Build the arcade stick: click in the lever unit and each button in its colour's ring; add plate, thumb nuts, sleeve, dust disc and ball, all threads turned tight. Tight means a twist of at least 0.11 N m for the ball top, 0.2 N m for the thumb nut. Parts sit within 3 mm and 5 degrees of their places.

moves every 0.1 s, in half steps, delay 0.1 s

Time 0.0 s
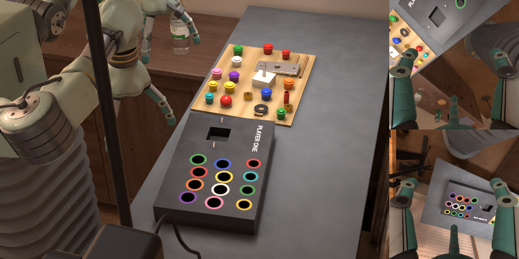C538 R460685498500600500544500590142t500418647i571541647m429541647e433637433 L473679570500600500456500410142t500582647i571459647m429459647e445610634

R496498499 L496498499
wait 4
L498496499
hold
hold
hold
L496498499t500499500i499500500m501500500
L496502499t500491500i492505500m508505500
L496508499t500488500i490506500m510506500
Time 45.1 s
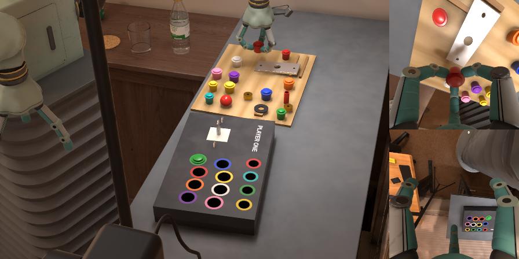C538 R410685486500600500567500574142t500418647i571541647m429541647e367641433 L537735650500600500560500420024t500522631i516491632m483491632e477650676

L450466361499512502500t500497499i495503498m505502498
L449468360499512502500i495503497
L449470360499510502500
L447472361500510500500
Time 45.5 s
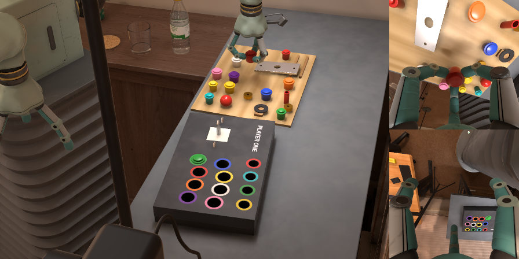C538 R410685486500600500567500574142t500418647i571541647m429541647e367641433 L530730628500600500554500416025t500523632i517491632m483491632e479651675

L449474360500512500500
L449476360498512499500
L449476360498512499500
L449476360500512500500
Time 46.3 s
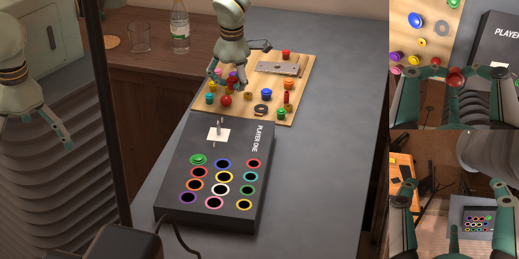C538 R410685486500600500567500574142t500418647i571541647m429541647e367641433 L515723586500600500544500410025t500523632i517491632m483491632e499667655

L448484357500512500500t500497498m504503497
L447488359500512500500
L448490357500512500500
L447494359500512500500
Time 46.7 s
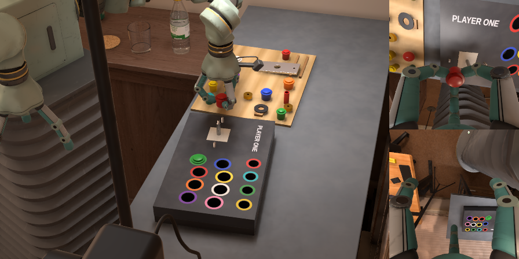C538 R410685486500600500567500574142t500418647i571541647m429541647e367641433 L507721561500600500537500407025t500523632i517491632m483491632e510673633

L447498359498510499500
L449508360498510499500
L449518363498510499500
L453536371500510500500
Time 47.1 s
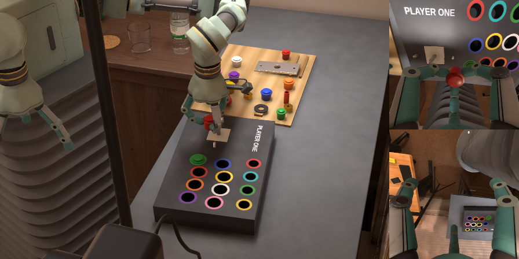C538 R410685486500600500567500574142t500418647i571541647m429541647e367641433 L499721538500600500532500405025t500523632i517491632m483491632e515676608

L458552384500510500500
L469562416497508500500
L481562450t500496498i494504497m505503497
L491548478t500495498i493504496m506504496
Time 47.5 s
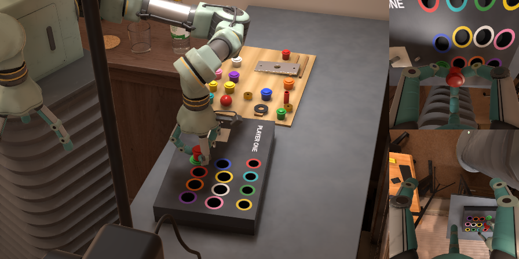C538 R409685485500600500567500574142t500418647i571541647m429541647e367641433 L493729520500600501527500404025t500523632i517491632m483491632e513680588

L495534496t500496498i494504497m505503497e495514494
L499518502500500500500i496503497
hold
L499500502
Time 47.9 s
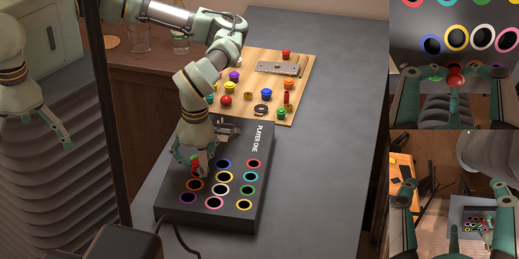C538 R409685486500600500567500574142t500418647i571541647m429541647e367641433 L492735519500600500526500404024t500523632i517491632m483491632e511684586

Lm504503498
hold
hold
hold
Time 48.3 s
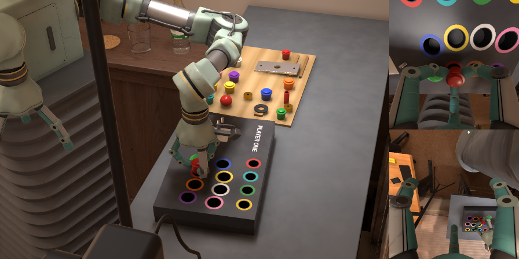C538 R409685486500600500567500574142t500418647i571541647m429541647e367641433 L492736518500600500526500404025t500523632i517491632m483491632e512684586

hold
L499498504
hold
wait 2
L500502503t500497499i497503498m504502498
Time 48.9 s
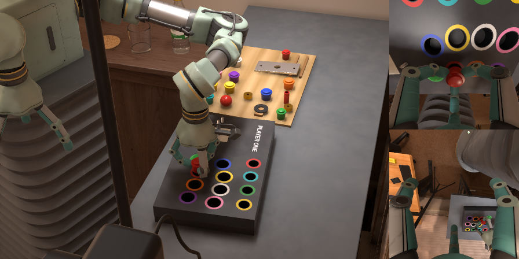C538 R410685486500600500567500574142t500418647i571541647m429541647e367641433 L492736519500600500526500404025t500523632i517491632m483491632e512684586

L499508504t500499500i499501500m501501500
L499516504t500501500i501500500m499500500
L498520503t500502500i502499500m498499500
L499516502t500503499i503498499m497498499
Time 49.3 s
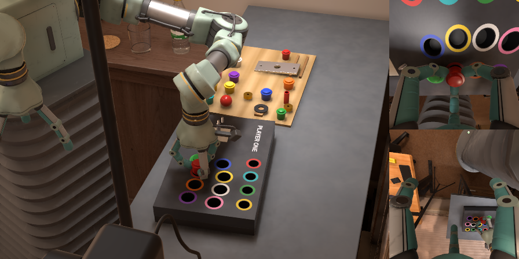C538 R409685486500600500567500574142t500418647i571541647m429541647e367641433 L492737519500600500526500404027t500524632i518491632m482491632e511684587

Lt500504500i503498500m497498500
L499502502t500503500
Lt500501500i503498500m497498500
Lt500505502i501498500m499498500
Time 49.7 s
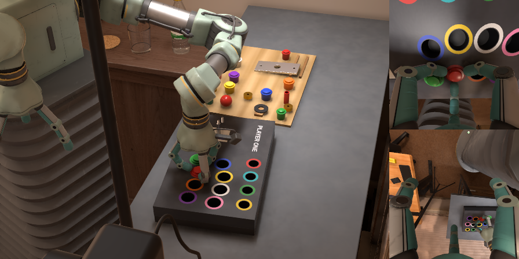C538 R410685486500600500567500574142t500418647i571541647m429541647e367641433 L492739519500600500526500404034t500528632i521489632m479489632e511686587

Lt500502501i497501498m503501498
Li501499501m499499501
Lt500497500
L499490502i497502501m503502501
L500478500
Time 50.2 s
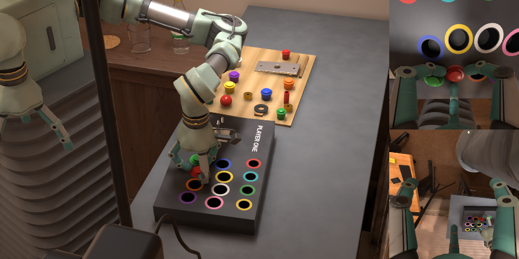C538 R410685486500600500567500574142t500418647i571541647m429541647e367641433 L492739519500600500526500404037t500529633i522487633m478487633e511686587

L500472497t500494500
Lt500494500i496502500m504502500
Li496502500m504502500
L499496502t500496499i496502500m504502500
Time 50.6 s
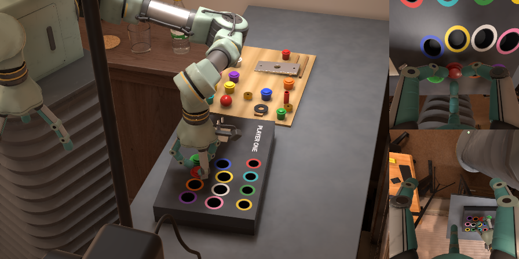C538 R409685486500600500567500574142t500418647i571541647m429541647e367641433 L492736519500600500526500404025t500523633i517490633m483490632e512684586

Lt500496500i496502500m504502500
Lt500495500i496502500m504502500
Lt500496500i496502500m504503500
Lt500495500i496503500m504503500
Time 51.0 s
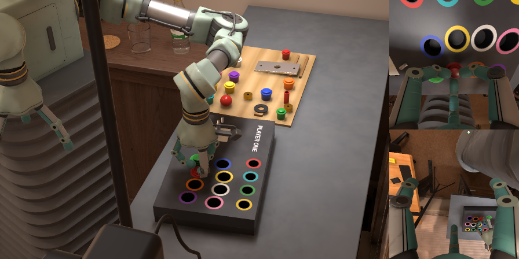C538 R410685486500600500567500574142t500418647i571541647m429541647e367641433 L492736519500600500526500404015t500518633i512493633m488493633e512684586

Lt500495500i496503500m504503500
L499500502t500495500i496503500m504502500
L499506502t500495500i495502500m505502500
L499514502t500495500i495502500m505502500
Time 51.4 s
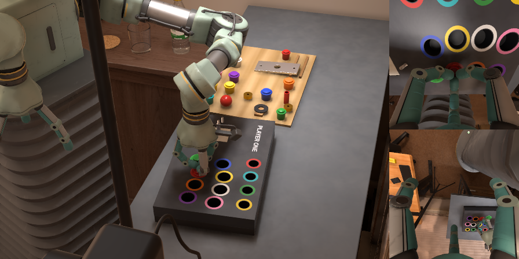C538 R409685486500600500567500574142t500418647i571541647m429541647e367641433 L492736519500600500526500404004t500512633i508496633m492496633e512684586

L499524502t500495500
L499534502t500495499
L499540502t500496497i493504495m507504495
Lt500487490i482510484m518510484
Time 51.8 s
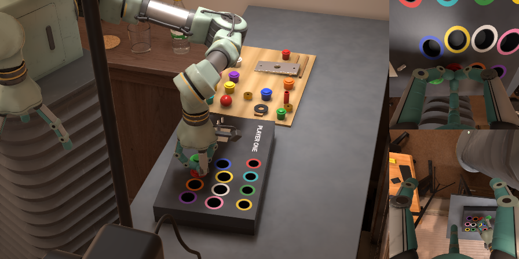C538 R409685486500600500567500574142t500418647i571541647m429541647e367641433 L492737519500600499527499404000t500508633i507496633m493496633e511684587

Lt500481483i474515472m526515472
Lt500479483i472515470m528517470
Li473515472m526516472
hold
